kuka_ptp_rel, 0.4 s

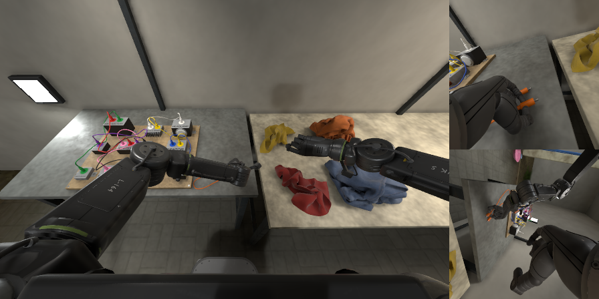R joints 114 85 -134 121 -34 14 39, 492 -259 221, 86 13 -50, -15 99 1, 32, tips 13 9 91, 13 70 91, 5 37 62, -8 33 55, -18 33 50. L joints 69 3 -114 80 24 -68 142, 527 -79 -5, 19 -34 -92, -88 -47 0, 1, tips 15 -29 90, 15 -49 92, 6 -37 54, -8 -33 49, -18 -34 44. Torso joints 820. Base. Head 0 50. Camera 131 -2 621, 64 0 -77, 0 -100 0

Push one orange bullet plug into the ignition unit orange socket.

R: PTP_REL {A1 -0.04, A2 0.00, A3 0.04, A4 -0.04, A5 0.10, A6 0.03, A7 -0.09}
R: GRIP(31.8)
L: PTP_REL {A1 1.56, A2 1.02, A3 1.72, A4 2.98, A5 1.23, A6 -2.15, A7 -1.21}
L: GRIP(0.0)
L: SET_ring({ring_x 0.1, ring_y -0.9, ring_z -0.8})
L: SET_little({little_x -0.2, little_y -1.1, little_z -0.5})
